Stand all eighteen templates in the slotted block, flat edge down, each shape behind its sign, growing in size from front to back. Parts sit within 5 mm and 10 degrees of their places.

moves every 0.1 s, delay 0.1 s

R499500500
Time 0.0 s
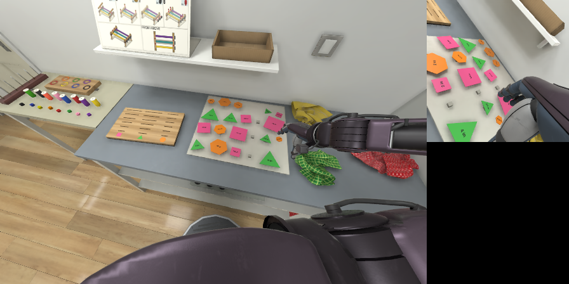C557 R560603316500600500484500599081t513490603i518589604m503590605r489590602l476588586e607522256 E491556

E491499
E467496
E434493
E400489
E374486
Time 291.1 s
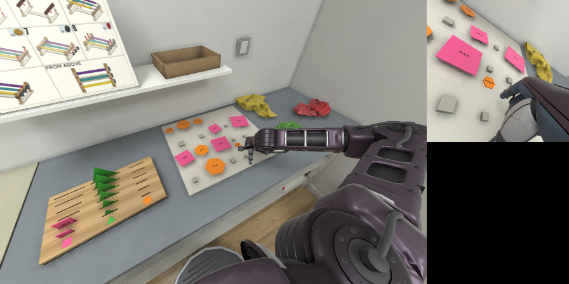C547 R536625349501600497498503600061t513489603i513589604m505537562r492534556l482532550e594557298 E472547

hold
hold
hold
hold
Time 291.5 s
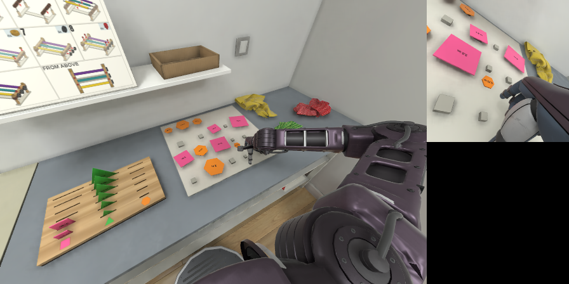C547 R536625349501600497498503600061t513489603i513589604m505537562r492534556l482532550e594557298 E472547

Rt500501500i500499500
R498499502500502500500t500508501i500491500
R496499506500505500500t500512496i500489496
R495499512501509500500t500515490i500485488
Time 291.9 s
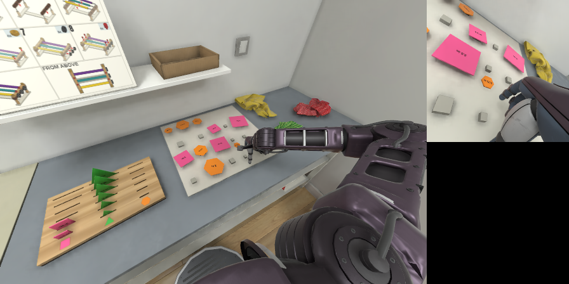C547 R535625349500600497499503600053t513494604i513583605m505537562r492534556l482532550e593557298 E472547

R494500516501512500500t500513487i500488488
R492500519501515500500t500511490i500490491
R492500521501517499500t501511495i501490497
R492501522501517499500t500506499i500499499
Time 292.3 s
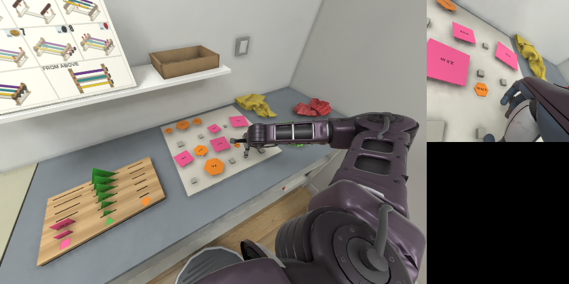C547 R533626356500600498517502599028t513511592i513567592m505537562r492534556l482532550e588556305 E472547

R491502522501517500500t500504499i501496499m500500499r500500499l500500499
R491505521501517500500t500502499i500497500m501500500
R492507521501517499500m500500501
R493508519501515499500t500501500m500500501
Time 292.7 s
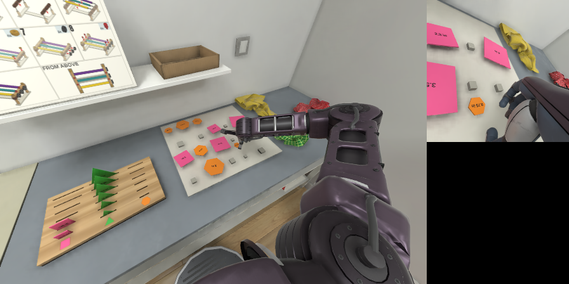C547 R530627365499600498539502592020t513517590i514562591m506537562r492534555l482533550e578556314 E472547

R494509517501513500500t500499500i500498500
R495509511501510500500t500503499i501495498m500500498r500500499
R497508506501506499500t500501500i500498500m500500499r499500500
R498504503501503499500i500501500l501500501
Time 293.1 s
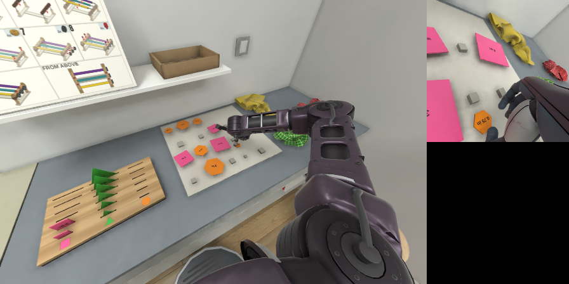C547 R528631371500600499554501584016t513518590i514558591m505537562r492534555l482532550e569558319 E472547

R499501501m500500501r500500501
hold
hold
R500503499
R500507499
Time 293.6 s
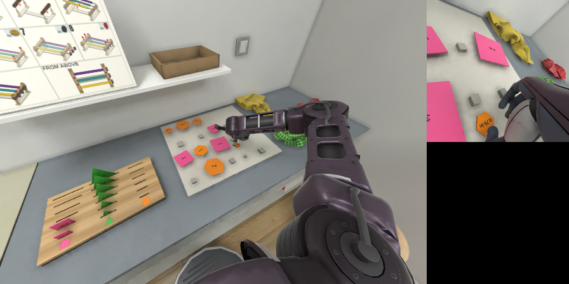C547 R528632372500600500556500583017t513518590i514560591m505537563r492534556l482532550e568559320 E472547

R500510498
R500510498
R500509499e498500501
R499509499
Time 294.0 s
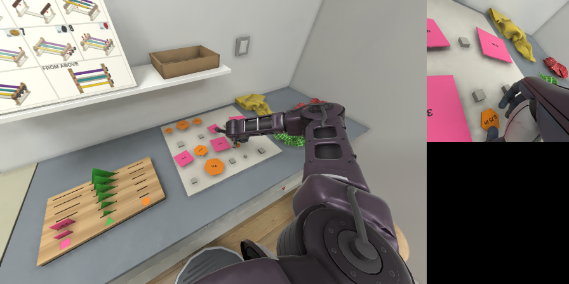C547 R528636371500600500556500583017t513518590i514560591m505537563r492534556l482532550e567560321 E472547

R499505499500500501500
hold
hold
hold
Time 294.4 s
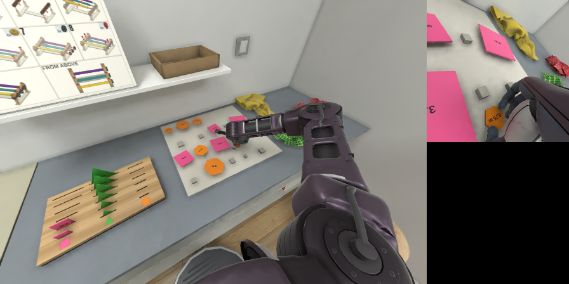C547 R528638371499600500556501583017t513518590i514560591m505537563r492534556l482532550e566560321 E472547

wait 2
R499501500501500499500
R499502500
R499503500
R500503499
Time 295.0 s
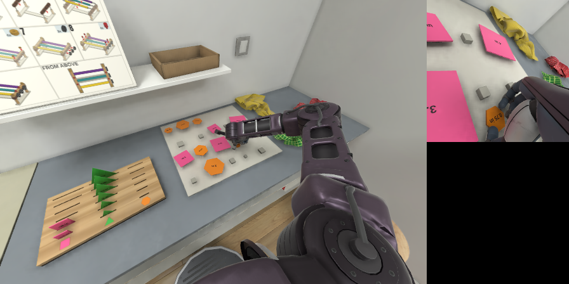C547 R528638372500600500555499583017t513518590i514560591m505537563r492534556l482532550e565560321 E472547

R500504499
R500503499
R500499499i500501501
hold
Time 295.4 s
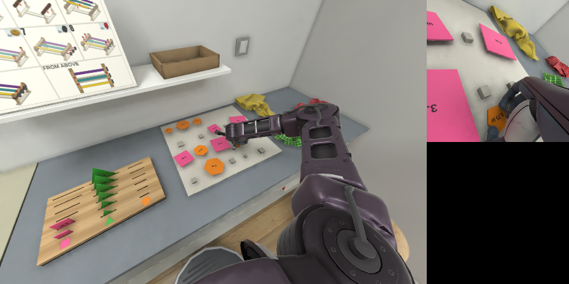C547 R528639372500600501555499583017t513518590i514560591m505537563r492534556l482532550e565561322 E472547

hold
hold
Ri499501501
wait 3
R499501499
hold
hold
Rt501505500i501495500
hold
hold
